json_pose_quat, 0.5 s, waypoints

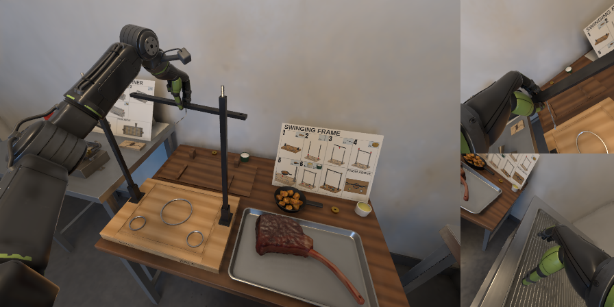R 182 -580 1030, 0 0 -100, 100 -9 0, 96, tips 15 -12 123, 21 106 124, 4 106 125, -13 107 122, -28 104 102. L 652 336 1182, 4 0 -100, -100 6 -4, 17, tips 15 -34 126, 22 -66 128, 4 -66 128, -10 -41 66, -21 -39 60. Base. Head 16 37. Camera 105 22 1440, 77 21 -61, 27 -96 0
{"right": {"position": [0.182, -0.580, 1.030], "rotation": [0.001, -0.739, -0.673, -0.002], "gripper": 0.096, "thumb": [0.015, -0.012, 0.123], "index": [0.021, 0.106, 0.124], "middle": [0.004, 0.106, 0.125], "ring": [-0.013, 0.107, 0.122], "little": [-0.028, 0.104, 0.102]}, "left": {"position": [0.652, 0.336, 1.182], "rotation": [0.013, -0.684, 0.729, -0.015], "gripper": 0.017, "thumb": [0.015, -0.034, 0.126], "index": [0.022, -0.066, 0.128], "middle": [0.004, -0.066, 0.128], "ring": [-0.010, -0.041, 0.066], "little": [-0.021, -0.039, 0.060]}, "base": [0.000, 0.000, 0.000], "head": [0.271, 0.649]}

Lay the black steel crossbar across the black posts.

{"right": {"position": [0.181, -0.579, 1.031]}, "left": {"position": [0.570, 0.354, 1.340], "rotation": [0.012, -0.704, 0.710, -0.006], "gripper": 0.002, "thumb": [0.014, -0.053, 0.119], "index": [0.021, -0.057, 0.126], "middle": [0.005, -0.053, 0.124], "ring": [-0.010, -0.041, 0.065]}, "head": [0.270, 0.650]}
